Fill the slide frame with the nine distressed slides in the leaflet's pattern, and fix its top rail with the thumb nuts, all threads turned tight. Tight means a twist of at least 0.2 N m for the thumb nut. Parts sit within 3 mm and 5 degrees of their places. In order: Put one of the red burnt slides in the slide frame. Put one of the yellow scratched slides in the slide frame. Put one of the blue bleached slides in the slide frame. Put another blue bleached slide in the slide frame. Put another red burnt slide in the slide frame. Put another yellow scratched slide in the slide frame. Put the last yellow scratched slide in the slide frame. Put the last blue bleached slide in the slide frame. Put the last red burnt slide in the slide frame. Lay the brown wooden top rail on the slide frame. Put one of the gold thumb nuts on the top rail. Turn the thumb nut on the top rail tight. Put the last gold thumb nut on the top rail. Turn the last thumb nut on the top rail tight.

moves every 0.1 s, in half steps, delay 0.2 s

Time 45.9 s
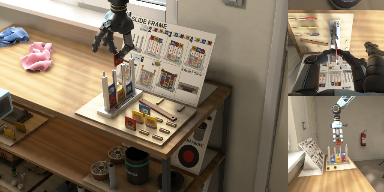C532 R467707659493600504418492557000t500488675i530595676m500509678r470595676e406569590

R500512502
R498502498502500500500
hold
hold
hold
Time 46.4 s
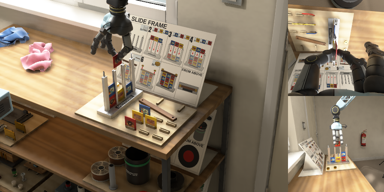C532 R466710660493600505417492555000t500488675i530595676m500509678r470595676e408570591

R502504500
R504508500500502502500
R502510500
R500512500
R500516500
R500524500
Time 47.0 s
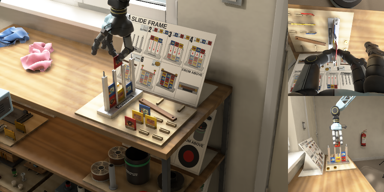C532 R467712660492600505418491556000t500488675i530595676m500509678r470595676e410571592

R500538500
R500550500
R500562500
R500568498
R500562500
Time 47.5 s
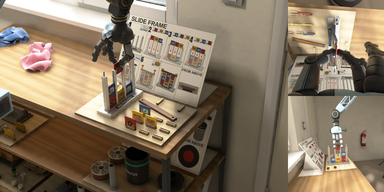C532 R467721660492600505418491556000t500488675i530595676m500509678r470595676e416576594

R500552500
R500540500
R500528500
R500514500
hold
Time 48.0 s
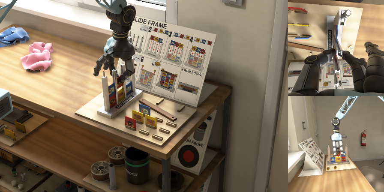C532 R467736660492600505418491556000t500488675i530595676m500509678r470595676e423582598

hold
Rt500507498m500489496
Rt500502499m500496499
Rt500499500m500500499
Rm500500499
Rt500499500m500501500
Rm500501500
Rt500497500m500503500
Rt500493500i500510495m500507500r500510495
Ri500517491m500506500r500519489
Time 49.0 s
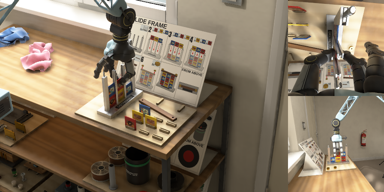C532 R467737660492600505418491556002t500486676i530595676m500512678r470595676e423582598

Ri500519489r500520488
Ri500516489m500501500r500518488
Ri500511491r500511492
R500496500i500509492r500508494
R500476500i500506495
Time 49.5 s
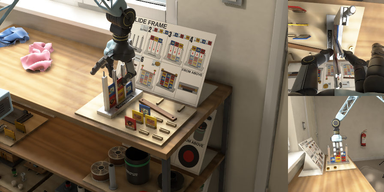C532 R467737660492600505418491556014t500480676i530616664m500518678r470618662e423582598

R498452500i500504497r500503497
R498424500i500502498r500501499
R502410496500502500500
R520426473500516500500
R535456448500534502500
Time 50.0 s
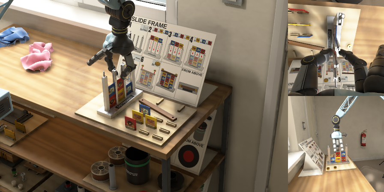C532 R467725660493600505418491556015t500480676i530624658m500518678r470624657e415575594

R548494431500552502500
R555518423500562500500
R553528425500566500500
R548526429500568500500
R544526433500568500500
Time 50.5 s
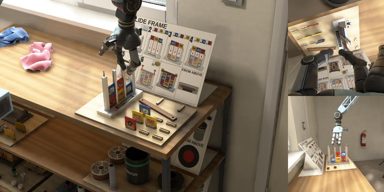C532 R478719645495600508448491585015t500480676i530624657m500518678r470625657e413573588

R542528436500566500500
R542536438498566500500
R542546440498566498500
R537564446498566498500
R531578454500564498500
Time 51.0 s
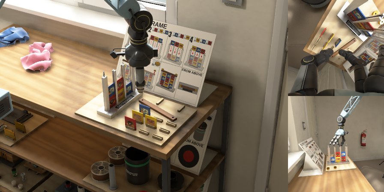C532 R490728627500600509510491599015t500480676i530624657m500518678r470625657e418576589

R520590471500550498500
R509588485498534498500
R502570496498518498500
R500546500
R498522500
